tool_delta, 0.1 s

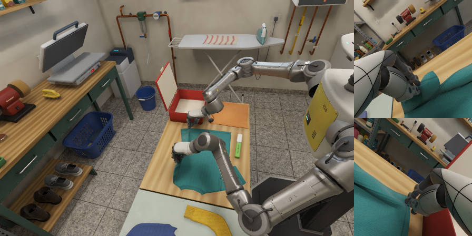R 2 881 875, -21 98 6, -94 -22 25, 0, tips 19 54 131, 27 58 137, 5 41 130, -11 51 132. L -73 834 604, -22 97 6, 94 23 -25, 0, tips 17 -41 135, 26 -55 136, 9 -54 136, -11 -51 132. Base. Camera 934, -7 67 74, 99 10 0

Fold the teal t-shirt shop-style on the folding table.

R501495498498500500500t502512491i495483492m501505502r500502500 L500511497501500500500t506457477i493523488m496515492r500499500 B500500500
